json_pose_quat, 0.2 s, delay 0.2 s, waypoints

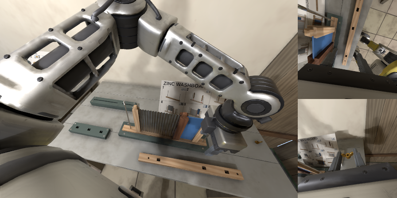R 496 -431 332, 82 39 -41, 43 -90 0, 35. L 317 -88 249, 1 0 -100, -97 -25 -1, 60. Base. Head 24 45. Camera 114 33 583, 65 29 -70, 41 -91 0
{"right": {"position": [0.496, -0.431, 0.332], "rotation": [0.120, -0.820, -0.182, -0.529], "gripper": 0.035}, "left": {"position": [0.317, -0.088, 0.249], "rotation": [0.003, -0.789, 0.614, -0.001], "gripper": 0.060}, "base": [0.000, 0.000, 0.000], "head": [0.419, 0.779]}

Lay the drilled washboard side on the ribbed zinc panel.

{"right": {"gripper": 0.025}, "left": {"position": [0.296, -0.090, 0.110], "rotation": [0.002, -0.785, 0.620, 0.001]}, "base": [0.000, 0.000, -0.001]}
